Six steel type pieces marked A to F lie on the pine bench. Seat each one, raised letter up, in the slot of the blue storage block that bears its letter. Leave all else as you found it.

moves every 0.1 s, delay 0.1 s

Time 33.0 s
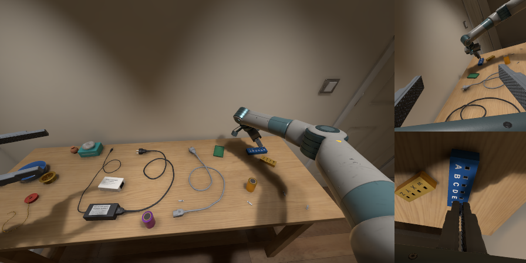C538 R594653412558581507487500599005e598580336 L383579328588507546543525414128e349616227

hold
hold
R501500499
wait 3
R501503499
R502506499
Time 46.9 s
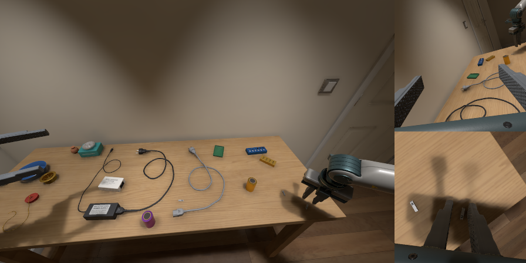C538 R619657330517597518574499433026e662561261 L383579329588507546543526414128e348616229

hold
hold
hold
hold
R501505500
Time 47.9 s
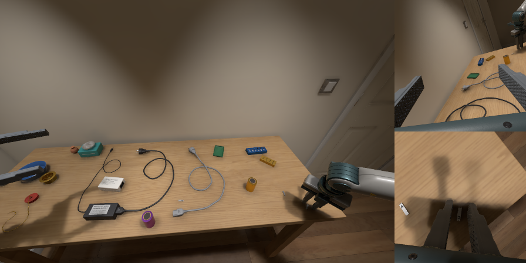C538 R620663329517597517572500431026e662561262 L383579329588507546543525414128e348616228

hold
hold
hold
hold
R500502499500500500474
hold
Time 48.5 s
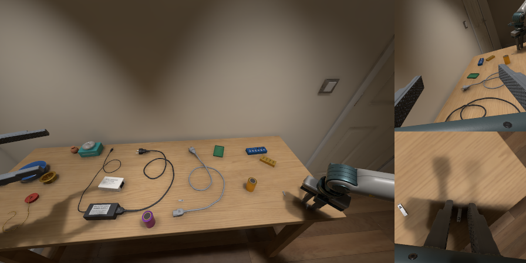C538 R620664329517597518572500431021e662561262 L383579329588507546543525414128e348617229

hold
R501502499
R500498499
R499490500500498500500
R490479506499490500500
R476467515498476501500
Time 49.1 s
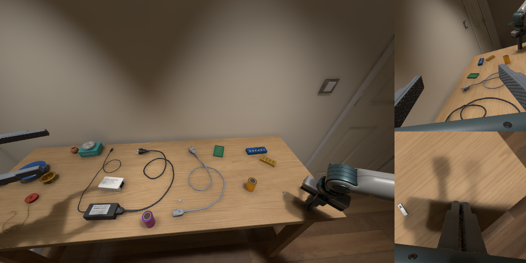C538 R620663329517597518573500432005e662561261 L383579329588507546543525414128e348616228

R461464526497462502500
R449471534496450502500
R442483539498442502500
R438495542500439502500
R440509540502440502500
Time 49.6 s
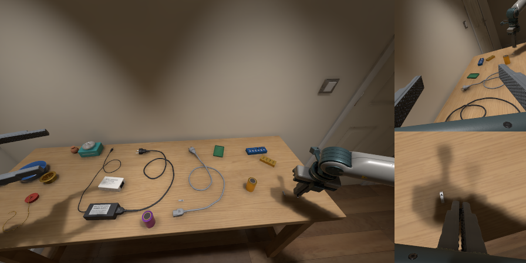C538 R603652341504598519598499482005e659559274 L383579329588507546543525414128e348616228

R444523537504444502500
R456532529504455501500e479504546
R471533519504470501500
R485525509
R494515502
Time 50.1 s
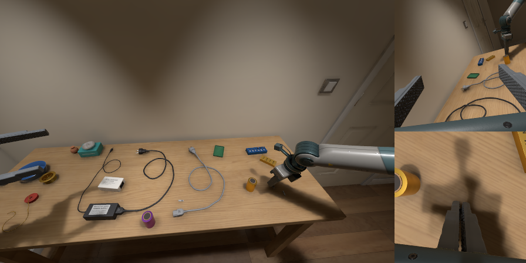C538 R585661353490597521590500544005e651560291 L383579329588507546543525414128e349616228

hold
R500502499
hold
hold
R500502499500500500521
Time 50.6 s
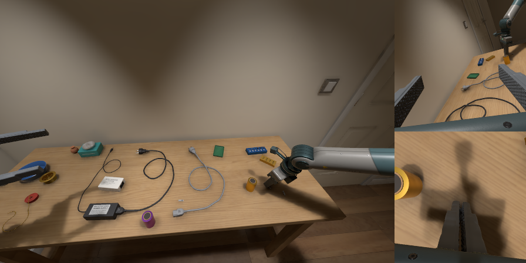C538 R584664354489597521588500547005e651560292 L383579329588507546543525414128e348616228

hold
hold
hold
R500499501500500501500
R501494505501500501500
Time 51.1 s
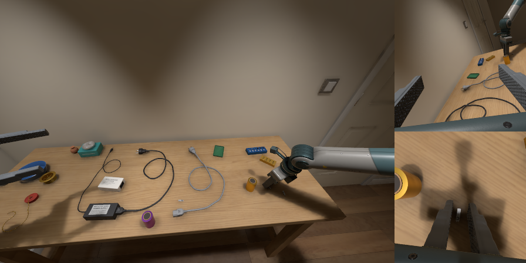C538 R584664354489597521588500547025e651560291 L383579329588507546543525414128e348616228

R505489519505500503500
R510484537510500505500
R516483554517501509500
R520484565525501514500e509504482
R519487558530501516500
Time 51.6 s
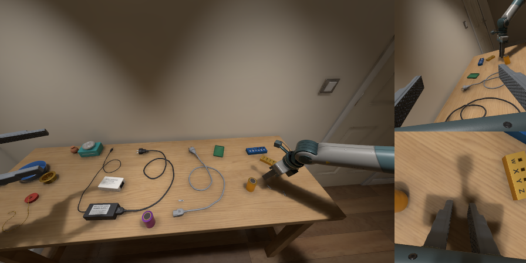C538 R588659368481592535588500547026e653561288 L383579329588507546543525414128e349616228

R515491535531500515500
R508494509528500514500
R502497489522500511500
R497498480517499509500
R495500479512499507500
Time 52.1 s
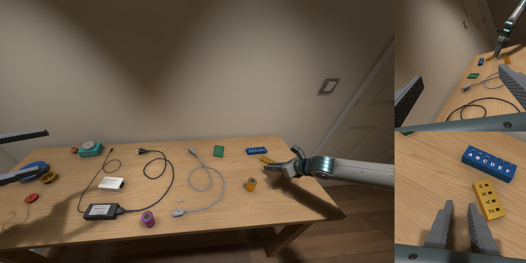C538 R591657375467570564589499546026e658567275 L383579329588507546543526414128e348617228

R495500482508499505500e506514476
R496500486506499504500e504515480
R497500489e503515483
R498500491503500502500e502514485
R499500492503500501500e502513486
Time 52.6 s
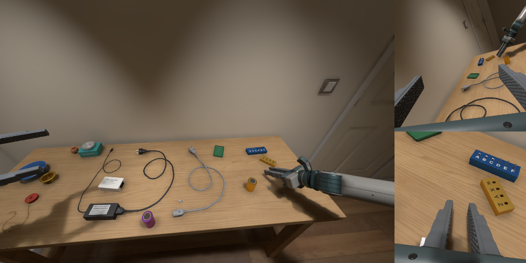C538 R589658370463563569588500547026e660572267 L383579329588507546543525414128e348617228

R499500493503500501500e501515486
R499500493e501515486
R499500493502500501500e501515485
R499500492502500502500e501514484
R498500491503500502500e500518482
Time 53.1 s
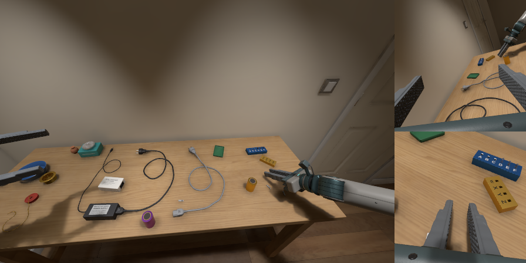C538 R589658367462560570588500547026e661577261 L383579329588507546543525414128e348617228

R498500489503500502500e500520478
R498501487504500502500e499523475
R499501484504501502500e498525471
R498502482505501502500e497527467
R496504476506501503500e494534457
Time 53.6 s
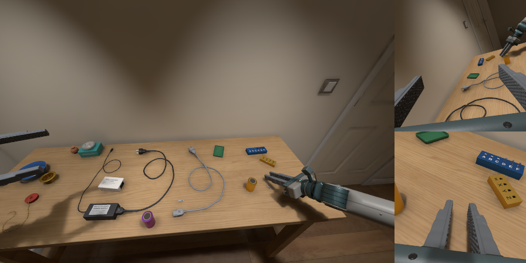C538 R588659362461556573588500547026e660585251 L383579329588507546543525414128e348617228

R495506470507500503500e490540447
R496508468507500503500e487541445
R497509472506500503500
R498508480505501502500
hold
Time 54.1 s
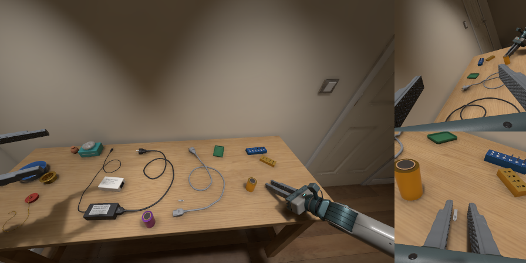C538 R586662352458548577588500547026e656599233 L383579329588507546543526414128e348617229

hold
R500502497500500500500
hold
hold
R499501497
R499499496
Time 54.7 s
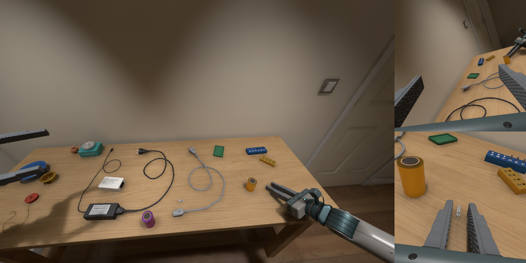C538 R586662351459546579588500547025e655601230 L383579329588507546543525414128e348617229

R499499495499499500500e500498499
R499500496e500499499
R500501497e499501499
R500502498e499502500
R500502499e499503500
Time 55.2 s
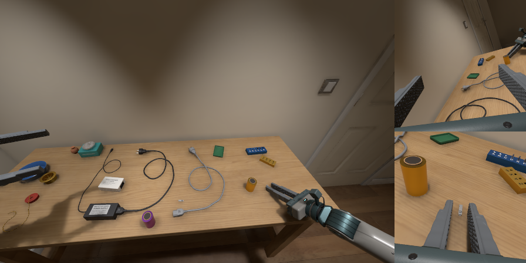C538 R585662350458546578588500547026e655602229 L383579329588507546543525414128e348617229

Re499502500
hold
hold
hold
hold
R500502499499500500474
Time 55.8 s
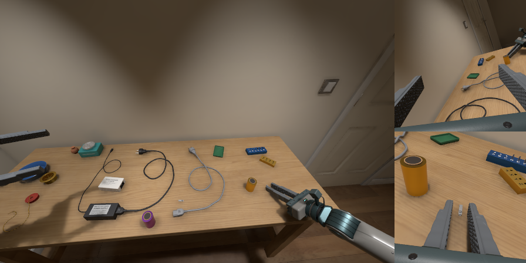C538 R585662351458546578588500547026e655602229 L383579329588507546543525414128e349617229

hold
hold
hold
R500501499500500499500
R500498500
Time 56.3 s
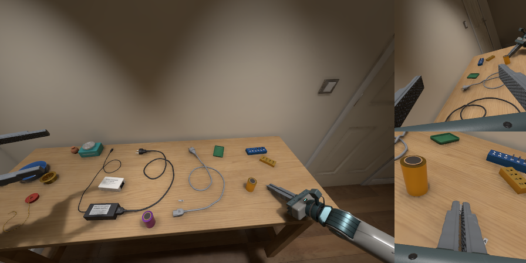C538 R585662350458547578588500547005e655602229 L383579329588507546543525414128e349617229

R500491507498499493500e503497511
R500482518497498483500e505493528
R499476527496496476500e505493542
R499478529495495474500e504492550
R500483527494494475500
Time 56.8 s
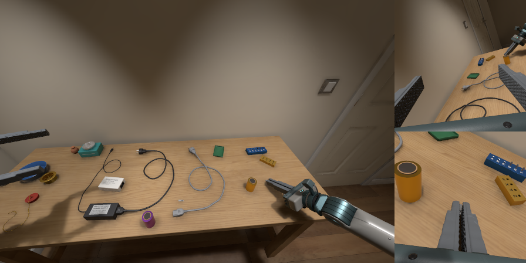C538 R585657357467557575585483550005e656601239 L383579329588507546543525414128e348617229

R501486526494494475500
R501488525493494476500
R501490525493494477500
R501491525492493477500
R500492526492493477500
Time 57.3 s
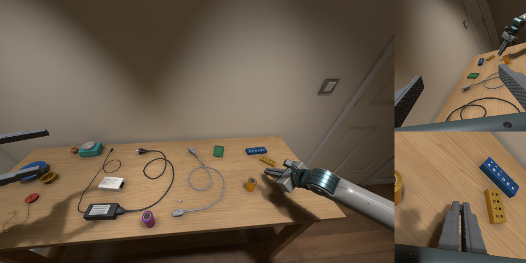C538 R585652368482572567571463559005e654600259 L383579329588507546543525414128e348617228

R500492528490491476500
R499492531488490475500
R499492533487489474500
R499492536485487473500
R499492540482485471500
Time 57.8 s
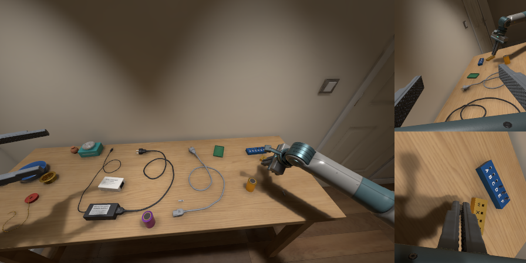C538 R585650380501585553547453574005e642606283 L383579329588507546543525414128e348617228

R499491544478483468500
R499492548474481467500
R499493552470479467500
R498495552469478469500
R498497548469479473500e424455576
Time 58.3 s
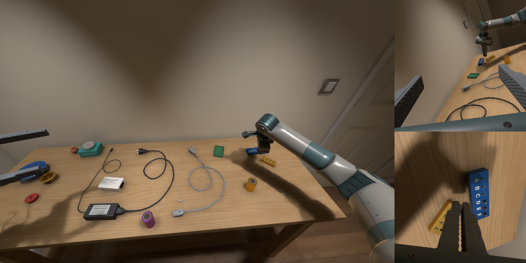C538 R585649399529592525507472596005e618601316 L383579329588507546543525414128e349617228

R500500541473482478500e431453562
R502502530480488485500e445464543
R503505519488492491500e461481526
R503508509e478495512
R503509503498498498500e489501504
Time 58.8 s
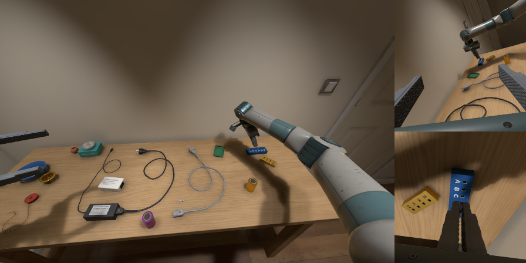C538 R585650411545589506487500599005e598588333 L384579328588507546543525414128e349617227

R502508500
R501506499
hold
hold
R501500499
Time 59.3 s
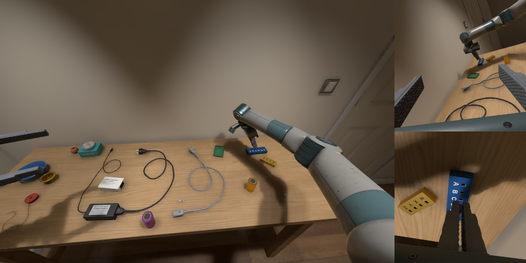C538 R585653411546589506487500599005e597589333 L383579328588507546543525414128e349617228

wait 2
R501503499
R501507499
R501509499
R501509499
R501507499
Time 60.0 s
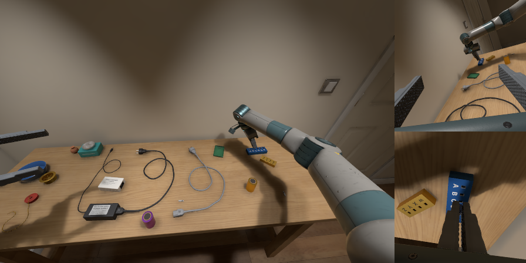C538 R585655411546589506487500599005e596590333 L383579328588507546543525414128e349617228

R501507499
R501507499
R501507499
R501505499
hold
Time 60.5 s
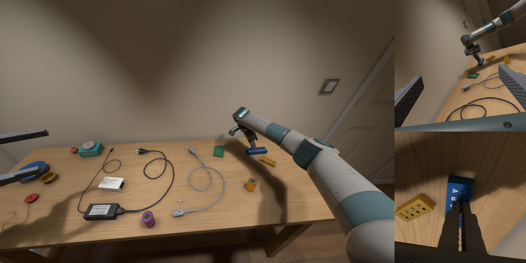C538 R585658411546589506487500599005e596591333 L383579328588507546543525414128e349617228

hold
hold
R501499499500501500521
hold
hold
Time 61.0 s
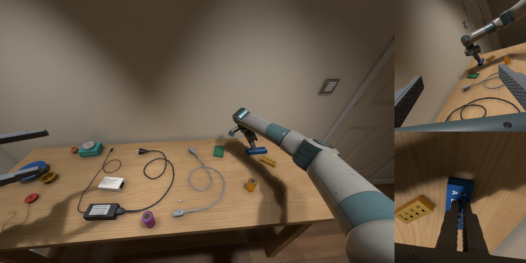C538 R585658411546589506487500599026e596591333 L383579328588507546543525414128e349617228

hold
R500499498
R497494496500500502500
R491489491500500505500
R476485481501500512500
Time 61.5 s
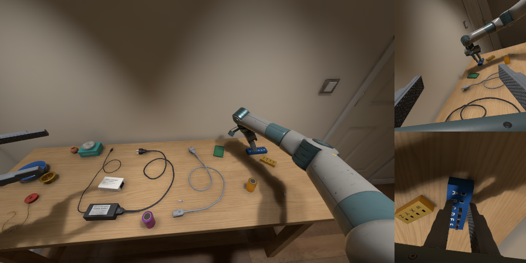C538 R584658411546589506487500599026e597591333 L383579328588507546543525414128e349617228

R460483469501501519500
R445485457501501525500
R435488449500502530500
R429491445499502532500
R427494443499502534500e522530473
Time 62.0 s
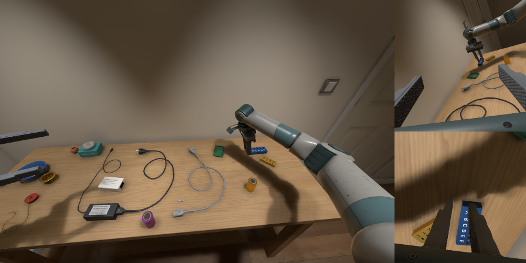C538 R566652398519598507489495599026e608595326 L383579328588507546543525414128e349617228

R426496442498502535500
R425498442498502535500
R425498442498502535500
R424499442497502535500
R425501442497502535500
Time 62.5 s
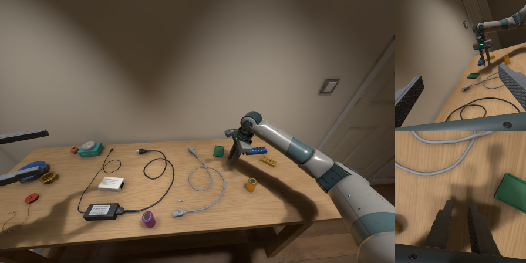C538 R537651376475597506494492600026e615609314 L383579329588507546543525414128e349617228

R425502442497502535500
R426503443497501535500e498551456
R426503443496501535500
R426504444496501535500
R428505445496501534500
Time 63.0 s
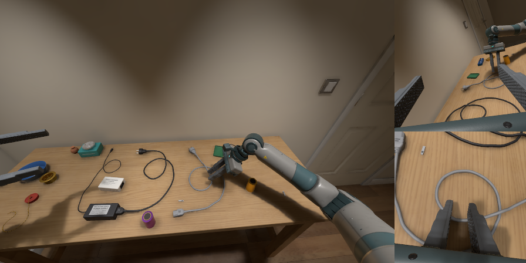C538 R507653354435576503499495600026e614628298 L383579329588507546543525414128e349617228

R433506449497501532500
R440507454497501529500
R454507464498500522500
R469508475498500515500
R483505486499500509500
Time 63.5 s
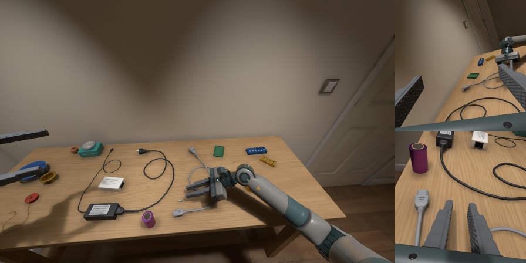C538 R483656336411546501501499600026e606644281 L383579329588507546543525414128e349617228

hold
R498501497
hold
hold
hold
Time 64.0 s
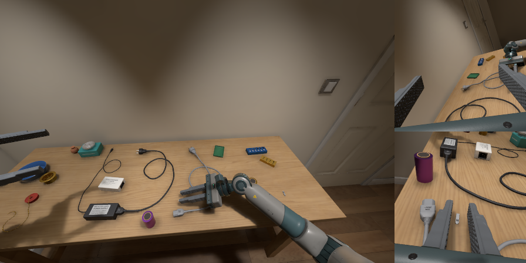C538 R480657334409541501501500600026e605646278 L384579329588507546543525414128e349617228

R501504499
R501509498
R501512498500501500500
R501513498
R501510499
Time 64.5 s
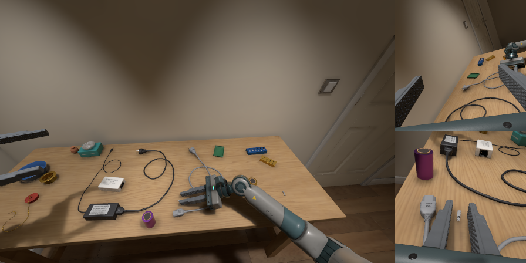C538 R480660333409541501501500600026e605647277 L384579329588507546543525414128e349617228

R501508499
hold
hold
hold
R501502499500500500474
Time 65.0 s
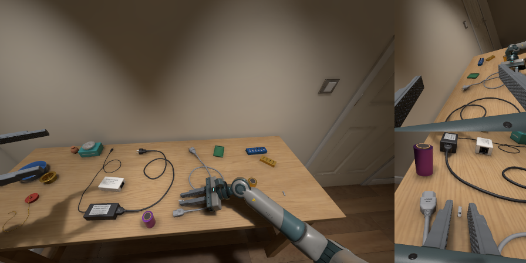C538 R480662333408540502502500600026e604647276 L383579329588507546543525414128e349617228

hold
hold
R500502499500500499500
R501501500
R504496502500500497500
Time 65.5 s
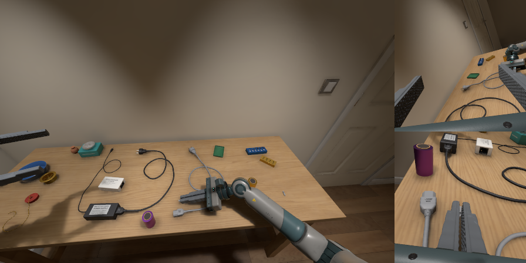C538 R480662334408540502502500600005e604647276 L383579329588507546543525414128e349617228

R509491506501500495500
R523484516501500490500
R537479527502500484500
R551478538503499478500
R561480546503499473500
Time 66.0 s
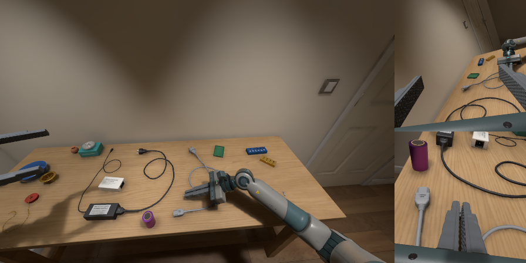C538 R489657340415553502501498600005e610639285 L384579329588507546543525414128e349617228

R567482551503499471500
R570484553503499469500
R572487553503499468500e507450549
R572488553503499467500
R573489554502499467500
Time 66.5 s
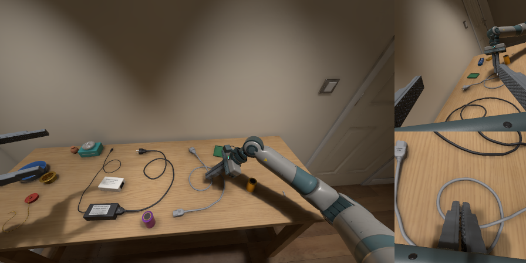C538 R516651361443582504498494600005e615620305 L383579329588507546543525414128e349617228

R573490554502498467500
R574491555502498467500
R574492555502498467500
R574494556501498466500
R574495556501498466500
